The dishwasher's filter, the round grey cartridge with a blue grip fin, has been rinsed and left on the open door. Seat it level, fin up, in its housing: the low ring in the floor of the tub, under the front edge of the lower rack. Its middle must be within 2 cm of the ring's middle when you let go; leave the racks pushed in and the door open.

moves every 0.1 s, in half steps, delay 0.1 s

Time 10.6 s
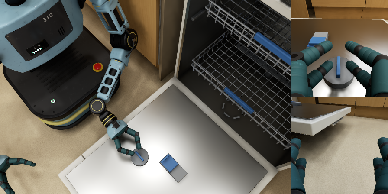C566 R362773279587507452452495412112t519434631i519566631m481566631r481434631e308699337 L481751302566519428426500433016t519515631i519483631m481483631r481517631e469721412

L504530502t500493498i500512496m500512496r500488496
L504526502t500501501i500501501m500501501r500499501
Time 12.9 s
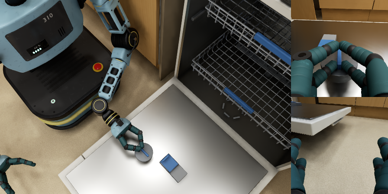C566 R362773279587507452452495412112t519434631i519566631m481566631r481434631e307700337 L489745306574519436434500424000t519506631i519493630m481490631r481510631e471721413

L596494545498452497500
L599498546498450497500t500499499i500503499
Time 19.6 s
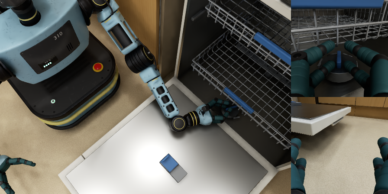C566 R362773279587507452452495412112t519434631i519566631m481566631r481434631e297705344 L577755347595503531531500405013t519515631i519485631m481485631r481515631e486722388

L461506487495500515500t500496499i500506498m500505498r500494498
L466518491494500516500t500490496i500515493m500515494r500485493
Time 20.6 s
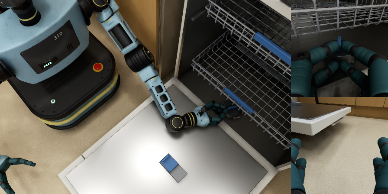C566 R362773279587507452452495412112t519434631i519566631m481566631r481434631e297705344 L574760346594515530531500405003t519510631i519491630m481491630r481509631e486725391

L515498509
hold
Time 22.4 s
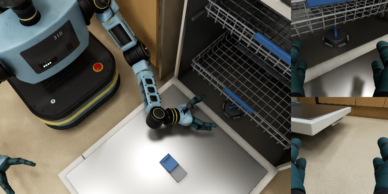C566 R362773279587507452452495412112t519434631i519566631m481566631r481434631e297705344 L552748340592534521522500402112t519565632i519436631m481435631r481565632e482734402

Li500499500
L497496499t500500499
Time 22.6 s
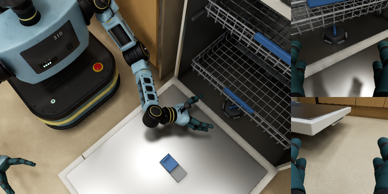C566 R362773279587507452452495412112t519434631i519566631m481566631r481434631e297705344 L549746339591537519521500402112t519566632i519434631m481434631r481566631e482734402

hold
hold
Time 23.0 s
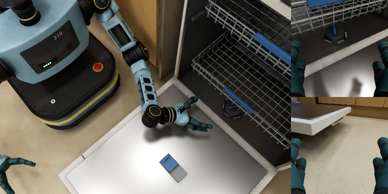C566 R362773279587507452452495412112t519434631i519566631m481566631r481434631e297705344 L549746339591538519521500402112t519566631i519434631m481434631r481566631e481734402

hold
hold
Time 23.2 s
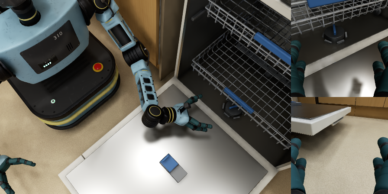C566 R362773279587507452452495412112t519434631i519566631m481566631r481434631e297705344 L549746339591538519521500402112t519566631i519434631m481434631r481566631e481734402

hold
hold
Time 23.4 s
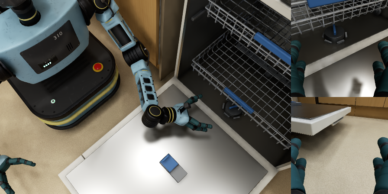C566 R362773279587507452452495412112t519434631i519566631m481566631r481434631e297705344 L549746339591538519521500402112t519566631i519434631m481434631r481566631e481734402

hold
hold
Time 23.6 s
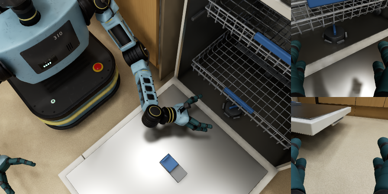C566 R362773279587507452452495412112t519434631i519566631m481566631r481434631e297705344 L549746339591538519521500402112t519566631i519434631m481434631r481566631e481734402

done
